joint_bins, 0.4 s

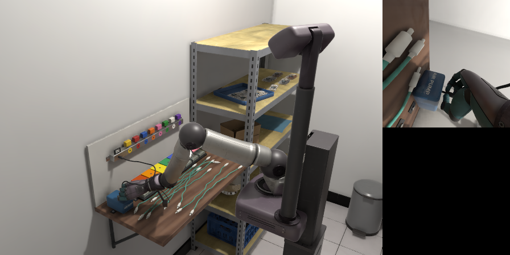R joints -40 67 -30 96 -19 -63 -35, 668 250 931, 91 2 -42, 4 99 12, 0, tips 17 37 106, 18 58 108, 7 45 62, -10 44 56, -22 42 50. Torso joints 759. Base. Camera -328 1153 1854, 51 -76 -41, -83 -56 0

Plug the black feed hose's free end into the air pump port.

127 133 129 128 139 122 120 0 128 133 124 129 124 125 128 128 128 128 128 128 128 128 128 128 128 128 128
